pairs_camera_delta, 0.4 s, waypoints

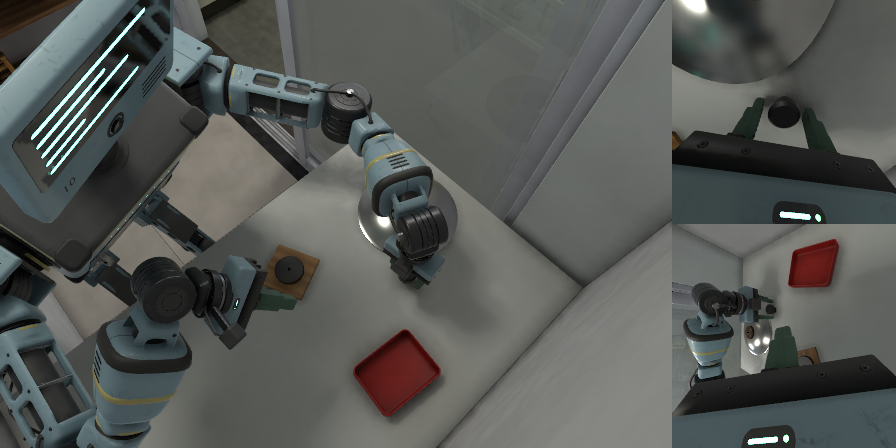R -80 126 779, 73 19 66, -38 91 16, 0. L 151 106 1015, 1 46 89, 75 58 -31, 54. Base. Camera 976, -1 -46 -89

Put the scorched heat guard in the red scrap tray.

R: position x=+0 y=+0 z=+0 | L: position x=+2 y=-45 z=-32 rotation rx=+0.7 ry=+6.0 rz=+4.0 grip=+12 | base forward=+0 left=+0 turn_left=+0.0
